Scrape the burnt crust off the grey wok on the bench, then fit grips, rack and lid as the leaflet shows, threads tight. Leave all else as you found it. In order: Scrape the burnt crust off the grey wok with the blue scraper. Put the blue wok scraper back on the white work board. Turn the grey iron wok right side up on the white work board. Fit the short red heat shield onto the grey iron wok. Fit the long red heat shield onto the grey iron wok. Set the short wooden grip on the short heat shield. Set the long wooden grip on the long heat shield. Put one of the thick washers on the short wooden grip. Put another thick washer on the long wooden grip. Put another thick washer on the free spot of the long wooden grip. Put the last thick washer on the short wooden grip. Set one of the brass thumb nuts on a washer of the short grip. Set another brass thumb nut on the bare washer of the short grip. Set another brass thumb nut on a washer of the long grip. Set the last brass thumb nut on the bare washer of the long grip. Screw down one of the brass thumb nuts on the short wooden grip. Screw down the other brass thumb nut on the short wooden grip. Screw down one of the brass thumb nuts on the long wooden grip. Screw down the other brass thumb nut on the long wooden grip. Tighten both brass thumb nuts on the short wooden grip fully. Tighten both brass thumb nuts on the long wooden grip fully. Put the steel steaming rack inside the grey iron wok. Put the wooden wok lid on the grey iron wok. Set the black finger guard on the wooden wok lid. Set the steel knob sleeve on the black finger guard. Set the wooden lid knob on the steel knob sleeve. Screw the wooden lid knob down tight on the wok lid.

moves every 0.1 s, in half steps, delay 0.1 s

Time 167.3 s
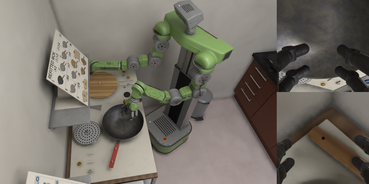C551 R379815563440570539555500583116t516434650i518566648m482566648r482434648e494769545 L483793432470592475564500423039t518527647i518472647m482473646r482527647e567775460

Rt503492497i500508499m500508499r500492499
Rt502495498i500505499r500495499
hold
Rt500505500i500498500m500497500r500502500
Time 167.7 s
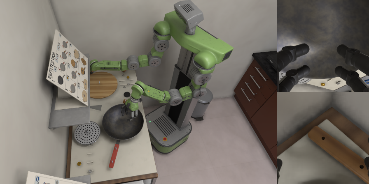C551 R379815563440570539555500583126t518426647i518573647m482574647r482426647e494769545 L483792432470592475564500423039t518527647i518472647m482473646r482527647e567775460

R503496500503496497500t500514500i500492500m500491500r500508500
R503492500508490494500i500488500m500489500r500511500
R503488503514478488500t500509499i500489499m500490499r500511499
R503486506519466482500t500505499i500490499m500490499r500510499
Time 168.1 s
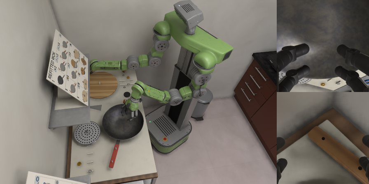C551 R379814563440570538549494587105t518440647i518561647m482562647r482438647e494769545 L483793432470592475564500423039t518527647i518472647m482473646r482527647e567775460

R502482507525456477500t500504500i500489500m500489500r500511500
R502480507530450474500t500504500i500488500m500488500r500512500
R503478506532448472500t500506500i500487498m500488499r500512499
R503478506532446472500t500508500i500488493m500488494r500512494
